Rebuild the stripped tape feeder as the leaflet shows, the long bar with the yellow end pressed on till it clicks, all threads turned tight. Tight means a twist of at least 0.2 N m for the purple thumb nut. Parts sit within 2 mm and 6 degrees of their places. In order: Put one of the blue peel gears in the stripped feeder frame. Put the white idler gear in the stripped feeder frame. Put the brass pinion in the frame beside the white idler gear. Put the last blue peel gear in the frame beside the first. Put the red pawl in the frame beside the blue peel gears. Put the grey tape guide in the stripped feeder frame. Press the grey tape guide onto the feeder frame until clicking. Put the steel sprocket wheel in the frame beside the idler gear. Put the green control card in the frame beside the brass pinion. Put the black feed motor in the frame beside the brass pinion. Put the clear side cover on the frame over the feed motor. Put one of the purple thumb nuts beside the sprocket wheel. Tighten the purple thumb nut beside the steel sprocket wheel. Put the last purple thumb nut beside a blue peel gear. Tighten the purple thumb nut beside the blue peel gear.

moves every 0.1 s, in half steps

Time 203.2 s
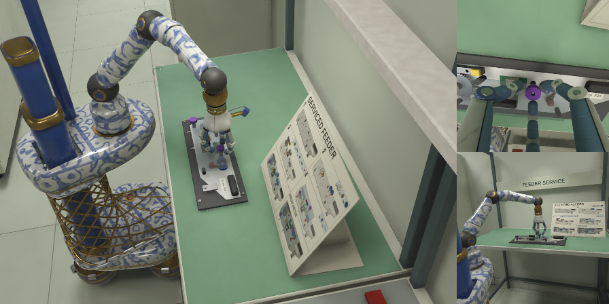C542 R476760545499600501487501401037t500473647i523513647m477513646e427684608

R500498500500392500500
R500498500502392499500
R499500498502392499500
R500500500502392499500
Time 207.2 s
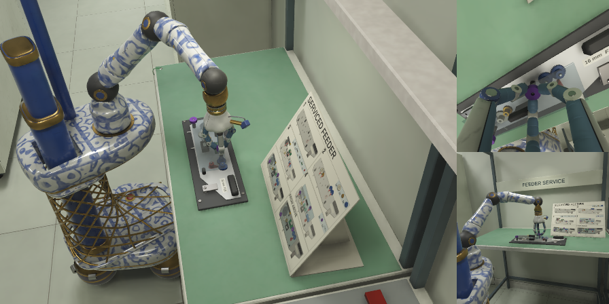C542 R476760545499600501415500447020t500482645i515509644m484509645e431686610

R500498500500608500500
R500498500500608500500e524524517
R500498500498610501500
R501498502499610503500t500512494i485490491m517490490
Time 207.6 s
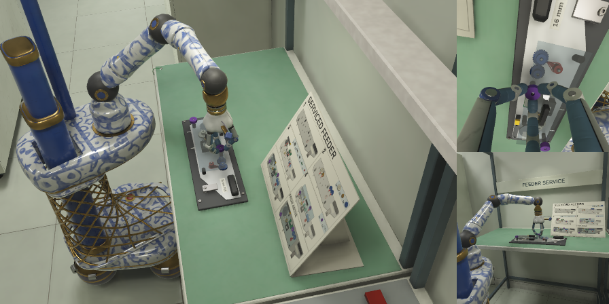C542 R476760545499600501403499525020t500482645i515509644m484509645e435691614

R500498500498608501500t500504498i494497497m506496497
R500498500498600501500t500499500i500501500m499500500
R500498500500562500500t500499500i500501500m499500500
R500498500500524500500t500498500i501501500m498501500
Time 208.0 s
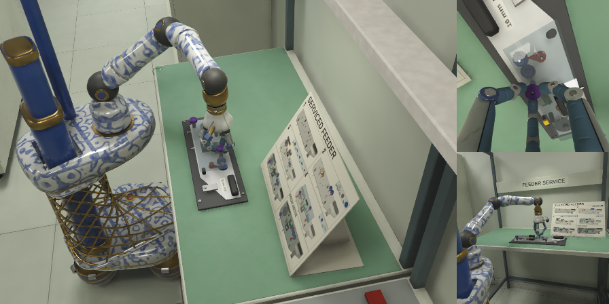C542 R476760545500600502433499575024t500480645i517510645m483510645e439694616

Rt500498500i501501500m498501500
Rt500497500i502502500m498501500
hold
R500500500500492500500t500498500i503502500m497501500
R500500500500454500500t500498501i503502501m497502501
